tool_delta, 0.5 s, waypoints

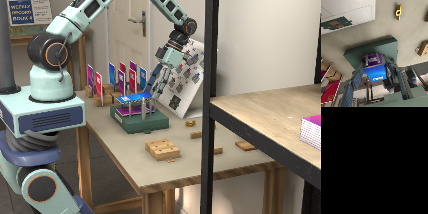R -34 547 1819, -45 87 -19, 39 0 -92, 78. Camera 662, 0 32 95, 100 0 0

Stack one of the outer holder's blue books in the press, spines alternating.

R521502534500501500494
